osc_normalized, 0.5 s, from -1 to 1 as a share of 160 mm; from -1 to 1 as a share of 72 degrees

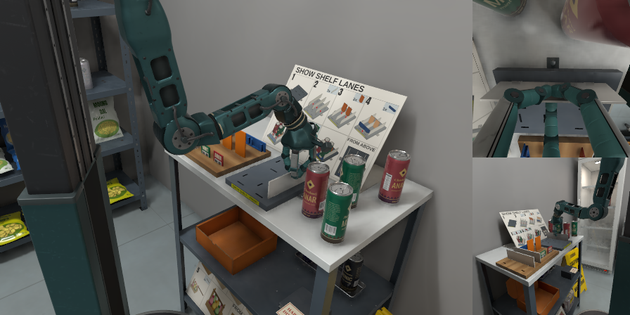R 453 125 62, 3 0 -100, -100 -8 -3, 0, tips 0 -6 150, 5 3 150, -10 6 151. Base. Camera 190 -748 600, 9 87 -48, 100 -9 2

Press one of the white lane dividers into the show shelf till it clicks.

[-0.004, 0.006, 0.179, 0.002, -0.002, 0.002, 0.53, 0.000, -0.198, 0.081, 0.223, 0.130, 0.120, -0.221, 0.124, 0.123, 0.000, 0.000, 0.000]
